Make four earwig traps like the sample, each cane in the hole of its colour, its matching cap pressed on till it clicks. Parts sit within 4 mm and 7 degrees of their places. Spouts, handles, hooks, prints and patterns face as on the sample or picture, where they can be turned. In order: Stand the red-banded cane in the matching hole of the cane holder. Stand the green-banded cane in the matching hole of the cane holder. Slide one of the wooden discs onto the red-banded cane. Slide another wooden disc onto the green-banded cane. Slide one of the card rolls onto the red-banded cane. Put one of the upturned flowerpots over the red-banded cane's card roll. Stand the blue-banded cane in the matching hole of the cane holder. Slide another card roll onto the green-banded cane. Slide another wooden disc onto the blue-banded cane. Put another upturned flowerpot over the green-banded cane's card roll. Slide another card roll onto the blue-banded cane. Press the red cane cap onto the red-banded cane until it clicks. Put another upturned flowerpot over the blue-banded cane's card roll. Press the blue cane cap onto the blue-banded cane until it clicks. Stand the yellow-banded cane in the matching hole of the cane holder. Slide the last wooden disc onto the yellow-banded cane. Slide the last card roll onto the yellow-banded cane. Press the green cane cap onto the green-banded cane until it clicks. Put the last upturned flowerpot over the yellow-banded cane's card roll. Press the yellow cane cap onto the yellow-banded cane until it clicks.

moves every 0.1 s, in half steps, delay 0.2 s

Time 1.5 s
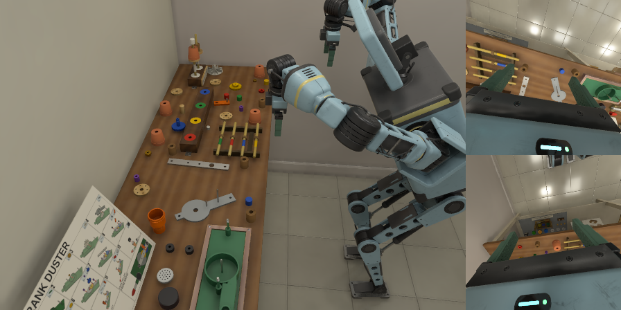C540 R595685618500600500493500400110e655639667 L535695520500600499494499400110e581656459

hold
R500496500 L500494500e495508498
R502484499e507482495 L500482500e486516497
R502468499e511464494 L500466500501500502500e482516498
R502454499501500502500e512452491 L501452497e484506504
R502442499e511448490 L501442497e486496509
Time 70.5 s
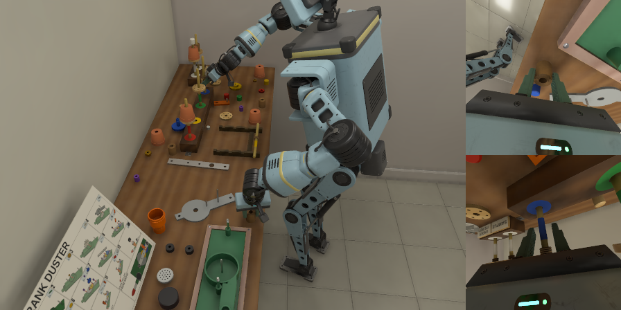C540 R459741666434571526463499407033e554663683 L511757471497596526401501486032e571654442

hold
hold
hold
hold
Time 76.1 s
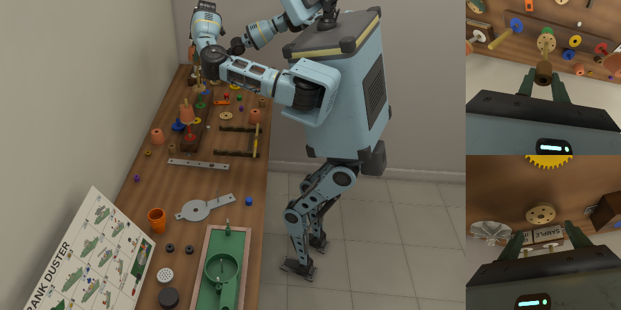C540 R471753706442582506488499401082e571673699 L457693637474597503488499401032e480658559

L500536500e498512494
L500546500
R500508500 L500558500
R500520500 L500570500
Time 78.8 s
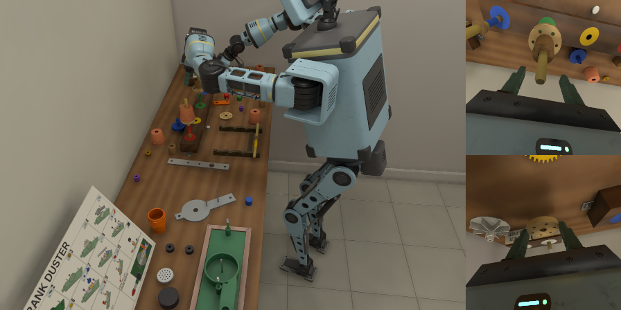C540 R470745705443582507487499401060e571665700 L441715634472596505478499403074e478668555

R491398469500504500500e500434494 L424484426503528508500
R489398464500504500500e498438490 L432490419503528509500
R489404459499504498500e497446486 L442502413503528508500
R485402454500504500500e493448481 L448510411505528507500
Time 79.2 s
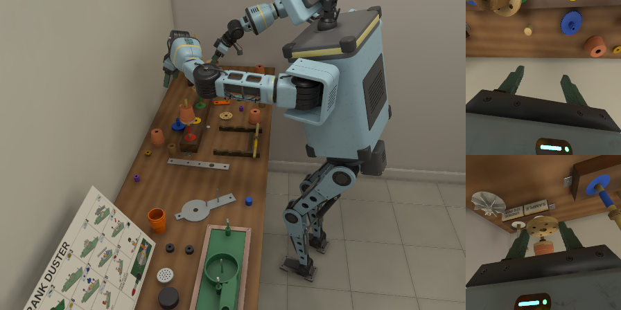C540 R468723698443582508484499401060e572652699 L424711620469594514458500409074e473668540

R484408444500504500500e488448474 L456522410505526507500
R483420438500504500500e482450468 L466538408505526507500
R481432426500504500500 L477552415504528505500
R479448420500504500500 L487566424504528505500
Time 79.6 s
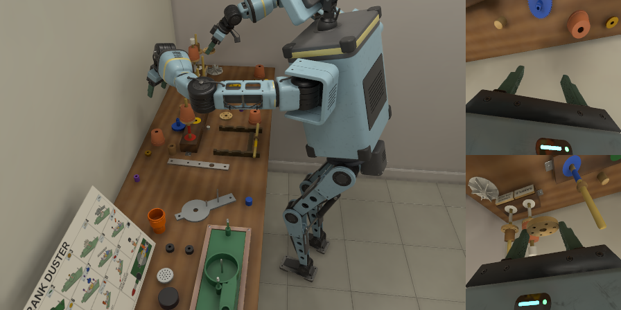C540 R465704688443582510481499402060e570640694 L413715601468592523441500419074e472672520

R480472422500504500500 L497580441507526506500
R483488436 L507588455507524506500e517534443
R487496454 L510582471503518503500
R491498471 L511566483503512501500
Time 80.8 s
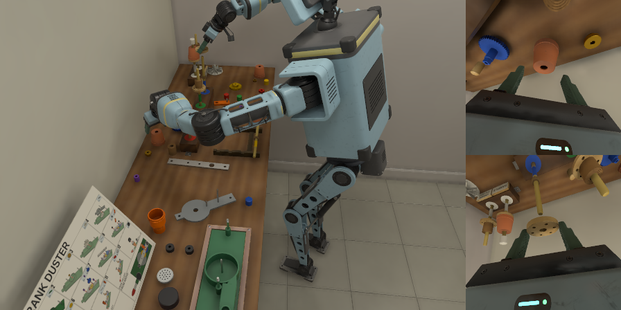C540 R459694666444582512478499402060e562635684 L413744583472589537421501439074e477684502

R500530500
R500534500e492506496
R500536500e493510498
R500534500e493510498
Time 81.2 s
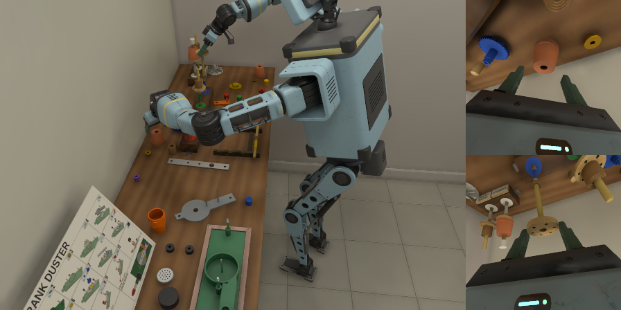C540 R460701666444582512478499402060e561637684 L413744583472589537421501439074e477684502

R501542502e492518501
R503558501
R500566500 L499510503
R500570500 L501524502
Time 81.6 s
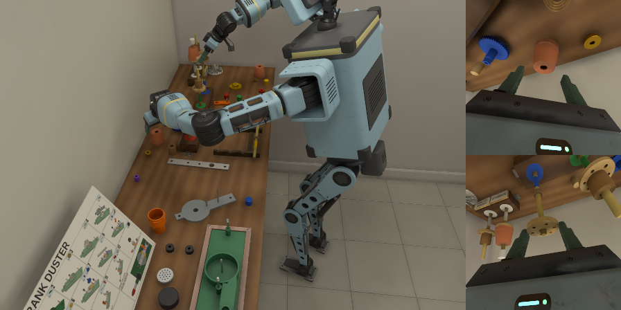C540 R460709666444582512478499402060e560641684 L413744583472589537421501439074e477684502

R500566500 L500538500
R500556500e487524494 L499544498
R500542500 L500538500
R500526500 L500526500
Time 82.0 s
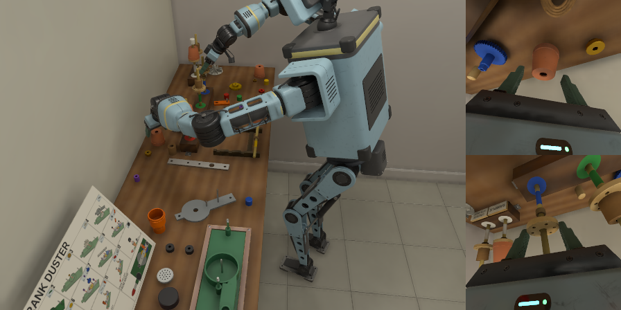C540 R460723666444582511478498402060e557648684 L413751583472589537421501439074e477687503

R500512500 L500514500
R500504500
hold
R502500499502502499521 L500500500500500500474
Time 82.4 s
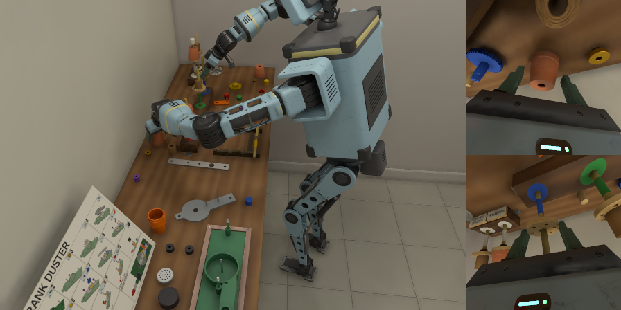C540 R460727666444582511478498402060e557650683 L413755583472589537421501439074e478689504

hold
R500500500500500500500
hold
hold
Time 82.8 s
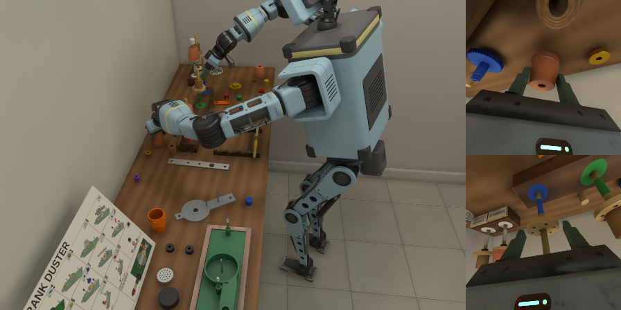C540 R460727666444582512477499403081e556649683 L413755583472589537421501439051e478689504

hold
L500500500500500500495
hold
hold
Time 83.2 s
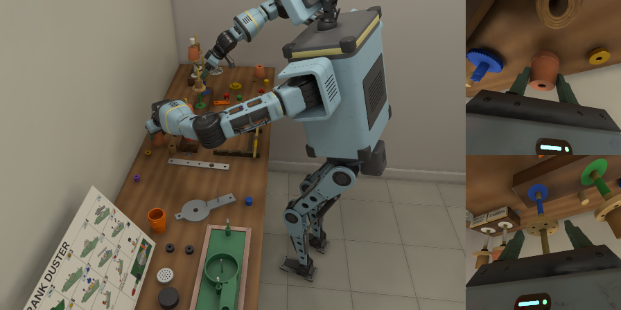C540 R460727666444582512477499403081e557649683 L413755583472589537421501439051e478689504

hold
hold
hold
hold
R509494497 L500486500
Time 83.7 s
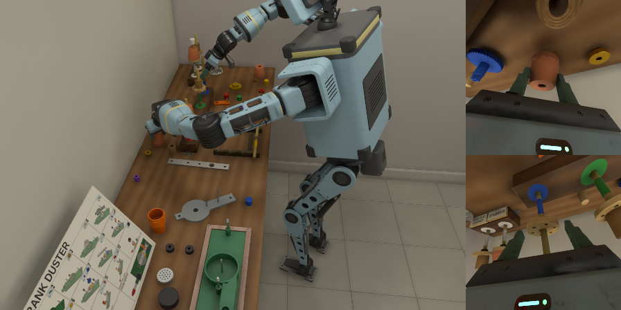C540 R460727666444582512477499403081e557649683 L413755583472589537421501439051e478689504

R522486496 L500472500
R540480500499500498500 L500448500
R556482507499498498493 L503428501e495466487
R570492523499496498500 L505406502e493456486
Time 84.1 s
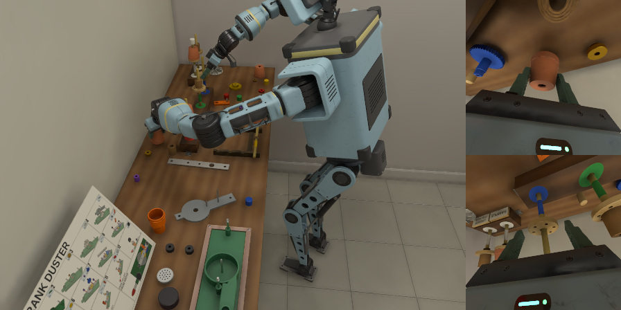C540 R466724666445582512478499403081e560646686 L413747583472589537421501439051e477687503

R579506541499496496500e568502562 L508396504e493456488
R581518558498498494500 L512396508500494500500e495460493
R578526567498498494500e579526563 L516398513500486500500e495460498
R576528572499496496500e582534559 L522400524500478500500e493460509
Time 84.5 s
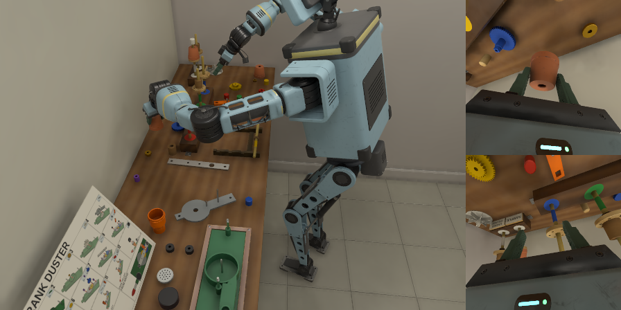C540 R481725673446584510480499402074e573645698 L415728584471589536422500437051e476678500

R575534575500496496500 L531406531500472500500e489462521
R571526576500496496500e582528544 L538406546500470500500e489460534
R571526576499496496500e587534538 L545416552500470500500
R571526578499496496500 L551426562500470500500
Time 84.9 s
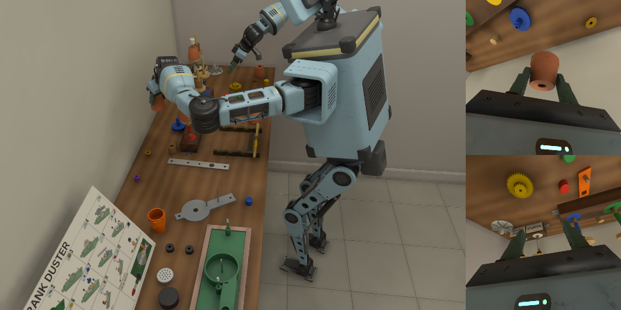C540 R496731689448585508482499402074e590652709 L421707590465589530435500424051e474669504

R571524578499496496500e584528525 L553434570500468500500
R575524575498496494500e584532520 L556446575499468498500
R575522577500496496500e580526513 L557450579500468500500
R573518576500496496500e575514506 L558456583500470500500
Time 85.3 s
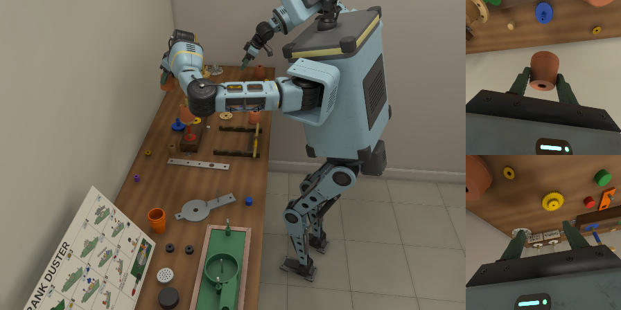C540 R514737708451587506486498401074e609658714 L434692606458589519457500410051e472662519

R571520570e567512503 L561464584500470500500
R563522560499498496500 L561474584500470500500
R551524547 L560484582500470500500
R533518531e532518499 L555488574501478502500
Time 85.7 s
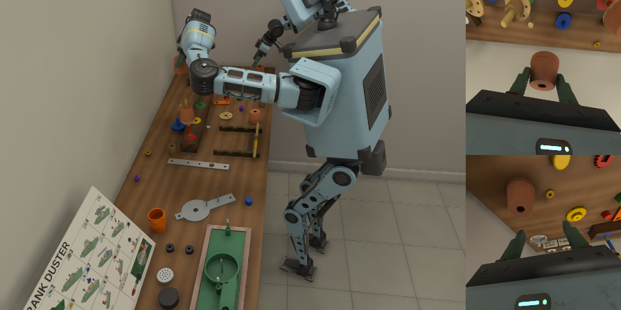C540 R528741722453588505488499401074e624661715 L447684624455589509479499402051e474656541

R519516516e515518499 L546498562500488500500
R508510505 L532502541500494500500
L520502525
L509506512
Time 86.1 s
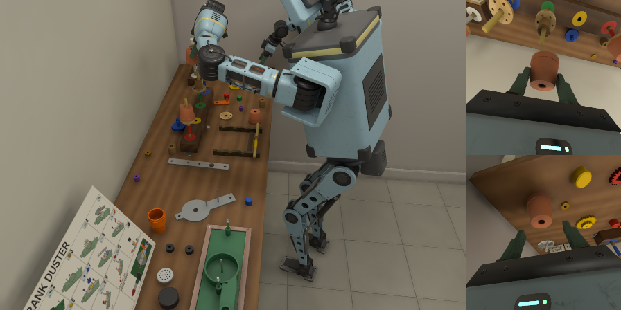C540 R532744725453588505488499401074e628664715 L456683635453588505488499401051e480653557

hold
hold
hold
L502510499
L504522499
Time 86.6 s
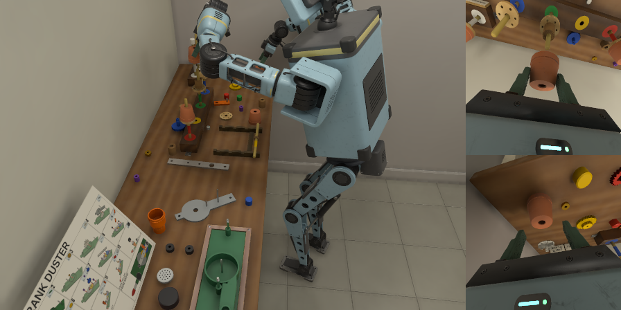C540 R532744725453588505488499401074e628664715 L457684637453588505488499401051e480653558

L506542498
L504554499502500499500
L502566499e492530490
L500568500
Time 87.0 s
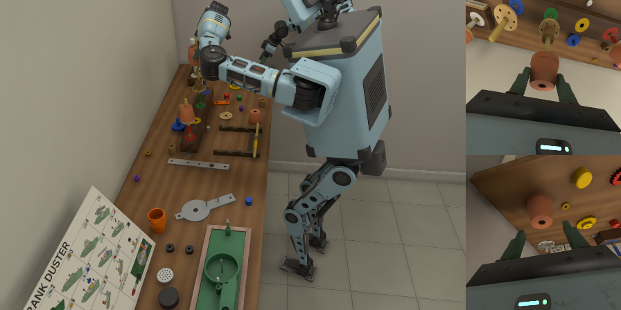C540 R532744725453588505488499401074e628664715 L458690636453588505488499401051e479658557

L500564500
L500552500
L500542500
L500534500
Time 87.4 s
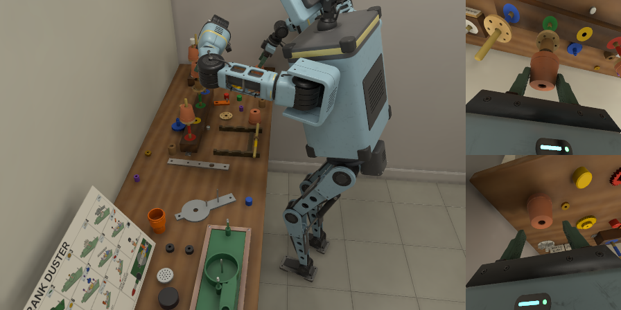C540 R532744725453588505487499401074e628665715 L458704636454588505488499401051e478665556

L500538500
L500544500
L499540498
L500526500500500500523e499506498
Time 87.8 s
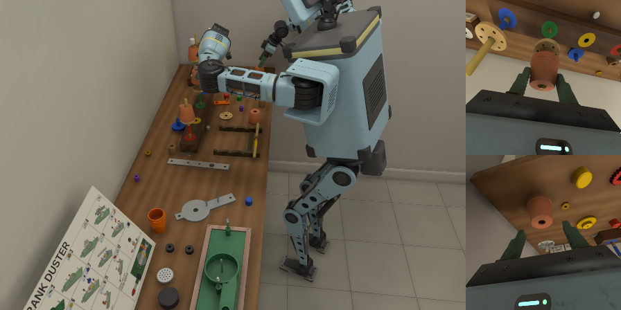C540 R532744725453588505487499401074e628665715 L458714636454588505488499401051e478670556

L502512499
hold
L500500500
hold
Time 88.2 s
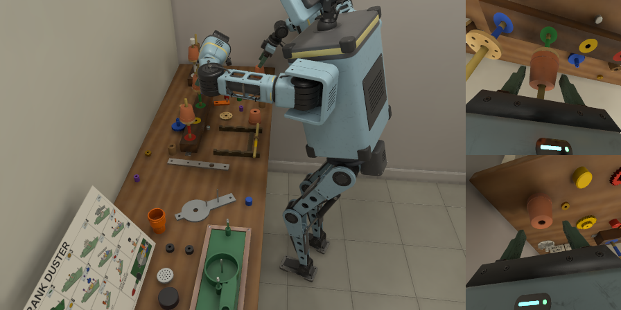C540 R532744725453588505488499401074e628665715 L458717636454588505488499401074e478670555

hold
hold
hold
L513500500
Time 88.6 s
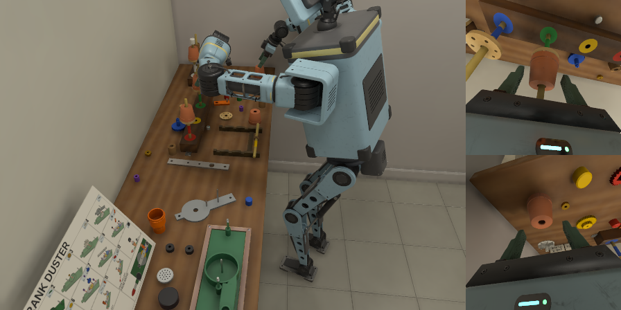C540 R532744725453588505487499401074e628665715 L458718636454588505488499401074e478671555

L527502498500502500500
L550506497500508500500
L568510498500516500477
L586518507500526500500
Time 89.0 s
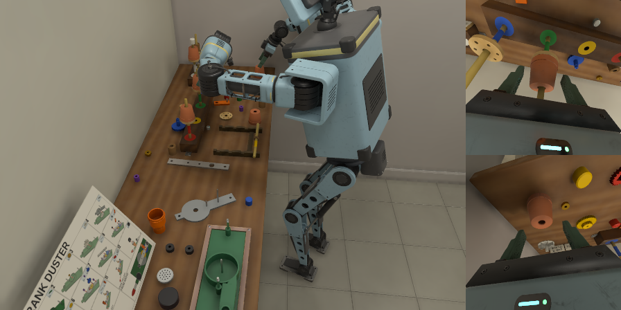C540 R532744725453588505487499401074e628665715 L463718636454588506485499401074e478671555

L600528516500532500500
L606534527500534500500e512514526
L604536532500534500500
L602536533500534500500
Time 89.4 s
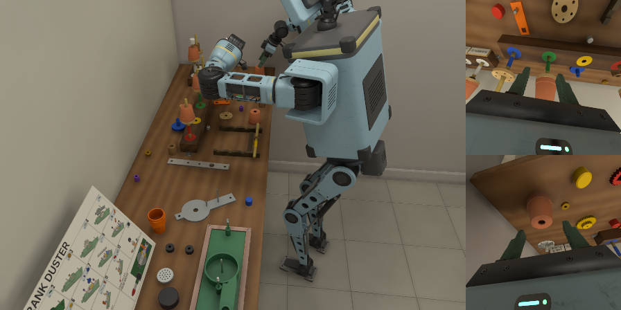C540 R532744725453588505487499401074e628665715 L481723638456588515467499406051e479675557

L605538530499534498500
L606540527499534498500
L603540526500534500500e527520539
L602546522500534500500e529520538
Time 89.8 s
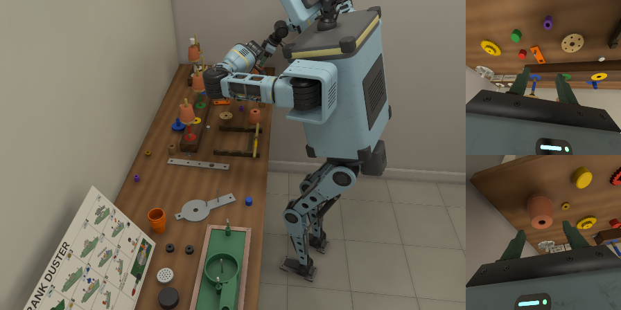C540 R532744725453588505487499401074e628665715 L503730644461588525445499417051e484680565

L594548519500532500500
L580550513500528500500
L561546509500522500500
L539538507499512498500
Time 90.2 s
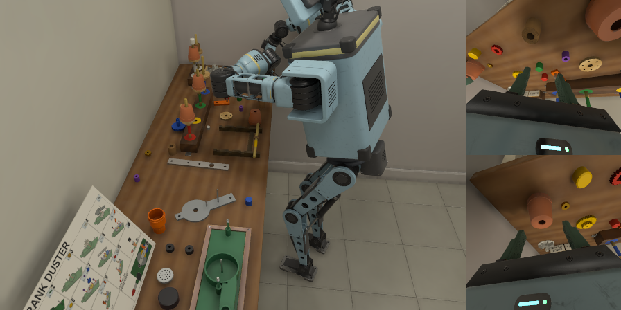C540 R532744725453588505487499401074e628665715 L526742649468588535425499434051e490685573

L520526503
L509514501500502500500
hold
hold
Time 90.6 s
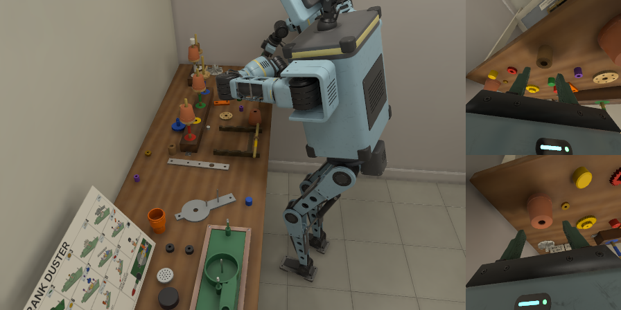C540 R532744725453588505488499401074e628665715 L531748650471589536421499439051e493689575

hold
L498508501
L498518501
L500530500e504512499
L500538500e504514500
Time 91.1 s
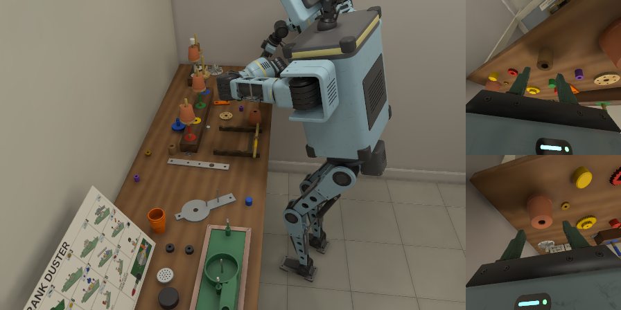C540 R532744725453588505487499401074e628665715 L531749650471588536421499439051e494690574

L500534500e504514499
L500522500
L501508502
hold
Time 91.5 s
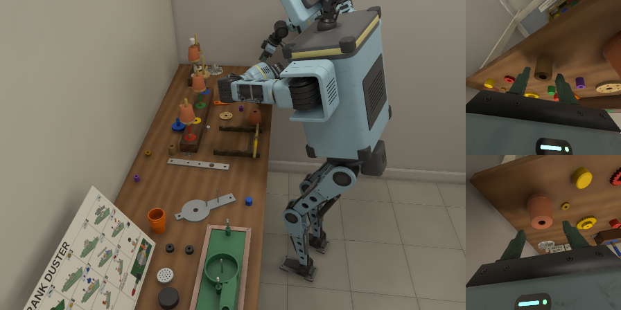C540 R532744725453588505487499401074e628665715 L531756650471588536421499439051e495693574

hold
L500500500500498500479
hold
hold
